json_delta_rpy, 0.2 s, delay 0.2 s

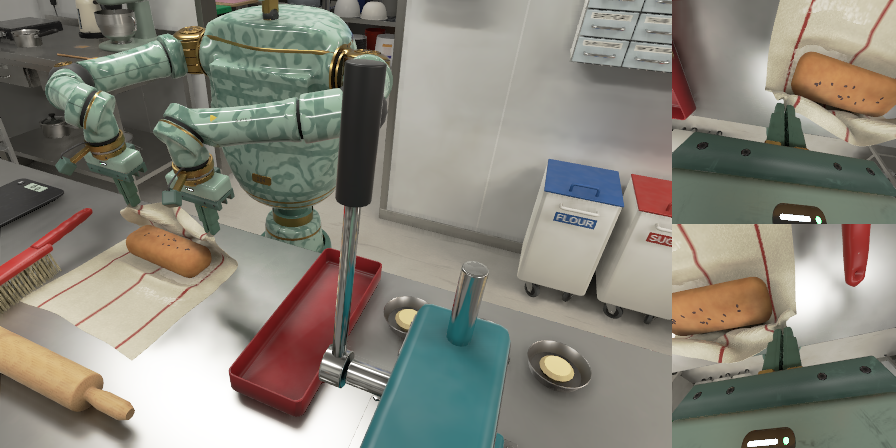R 464 -112 103, -17 0 -99, 0 -100 0, 2. L 469 102 103, -15 -1 -99, 0 -100 1, 2. Base. Camera 1023 627 592, -76 -35 -55, -44 90 2

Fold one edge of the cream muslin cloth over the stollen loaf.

{"right": {"position": {"x": 5.2, "y": -0.2, "z": -9.7}, "rotation": {"roll": 0.0, "pitch": 0.4, "yaw": 0.0}, "grip": 0.03}, "left": {"position": {"x": 5.0, "y": -0.1, "z": -10.6}, "rotation": {"roll": 0.0, "pitch": 0.3, "yaw": 0.0}, "grip": 0.05}}
